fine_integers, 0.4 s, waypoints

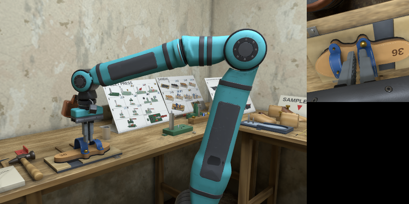R 455 91 91, 2 -1 -100, 35 94 0, 8. Camera -189 782 386, 46 -87 -17, -89 -46 0
45502,9076,9108,5514,30666,-62,790

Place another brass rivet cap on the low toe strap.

44883,-2466,12831,4639,29672,-412,3300
